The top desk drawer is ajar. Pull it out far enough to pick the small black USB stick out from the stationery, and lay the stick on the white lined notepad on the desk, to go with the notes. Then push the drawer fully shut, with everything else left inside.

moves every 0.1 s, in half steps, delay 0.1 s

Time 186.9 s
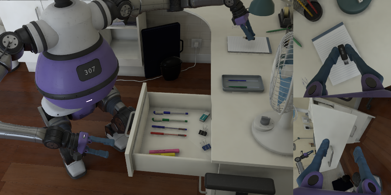C541 R449739447591541504458591506070e322692448 L616703586548585479461499408017e524676639

L509508515
hold
hold
hold
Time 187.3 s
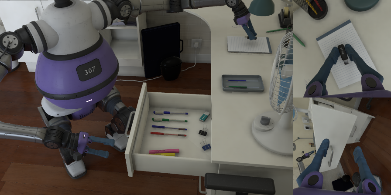C541 R449739447591541504458591506070e322692448 L619705590549585479461500408017e524677639

L499508497
L500518500
L500526500
L500528500
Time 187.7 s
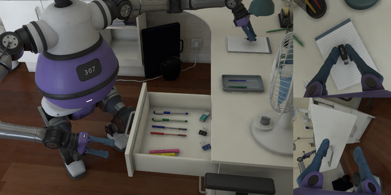C541 R449739447591541504458591506070e322692448 L619708590549585479461500408017e524678639

L500526500
L500520500500500500516
L500512500
hold
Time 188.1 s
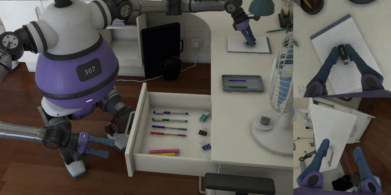C541 R449739447591541504458591506070e322692448 L619713590549585479461500408017e523681639

hold
hold
hold
hold
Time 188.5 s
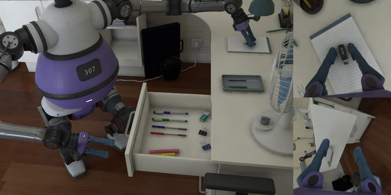C541 R449739447591541504458591506070e322692448 L619713590549585479461500408033e523681639

hold
R492500494 L497486501
R481500488 L496472500
R475500481e489464489 L489466495
R472500478 L483468493
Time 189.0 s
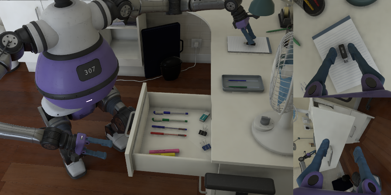C541 R446739445591541504458591506070e322688447 L618709590549585479461500408033e523680639

R471500477 L482468491
R465502475 L472472480
R449502462 L448480459
R436500452 L429490441
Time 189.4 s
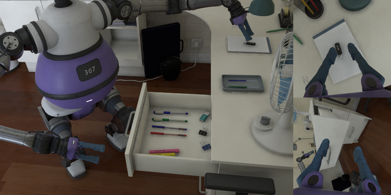C541 R439739440591542504458591506070e315690450 L612702586549585479461500408033e522680640

R430498449500500500500 L422496433
R434500451 L421500430e495510502
R442500457 L421502430e499500502
R452500463e480502518 L421502429500500500500e505492498
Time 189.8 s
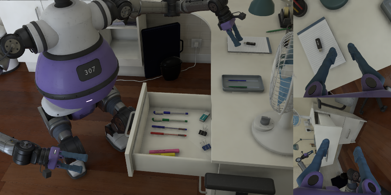C541 R424739429591542504458591506070e305690458 L595701571549584479461500408033e521684641

R466500473e488506514 L421502429e510482496
R480502485e492504510 L419502428498502499500e516470492
R492500492 L419500428e522456489
R499500497 L422502431e525476471
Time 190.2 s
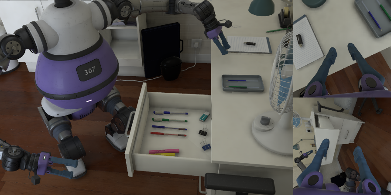C541 R417739424591542504458591506070e302691461 L577702555551584479461501408033e523680639

L423502434499500502500e522524451
L424502432
L422502431
L421502429
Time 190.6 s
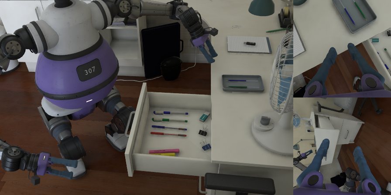C541 R417739423591542504458591506070e302691461 L560702540550584479461500408033e528682629

L421502429498500499500e515536411
L421502430498500499497e517508416
L422502433e517492416
L421504430500502500496e517486412
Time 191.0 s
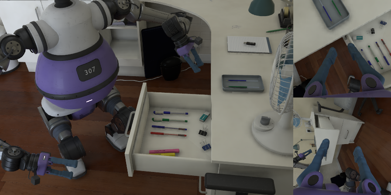C541 R417739423591542504458591506070e302691461 L542702524551583478461500408031e532690609

L421506430e512482408
L421506430e507476405
L421506430e501470403
L421506430498500499497e497466403
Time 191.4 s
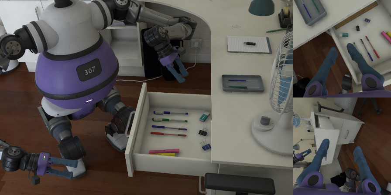C541 R417739423591542504458591506070e302691461 L524703509551583478461500408029e534686588

L420506432e490458403
L422506433e481454404
L421508430e476448406
L421508430499502502496e465448406
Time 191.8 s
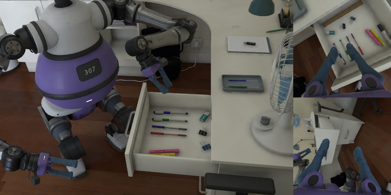C541 R417739423591542504458591506070e302691461 L506705493552582478461500408026e532677565

L420506432e458444409
L420506432e448440411
L421506430500500500500e438438414
Re500500500 L422508431500500500496e431436422
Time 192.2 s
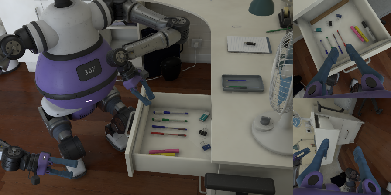C541 R417738423591542504458591506070e302691461 L489706478552582478461501408022e522665544

L422508433e427444431
L422510433497502501500e424476438
L424522432e422508444
L432540435499502502497
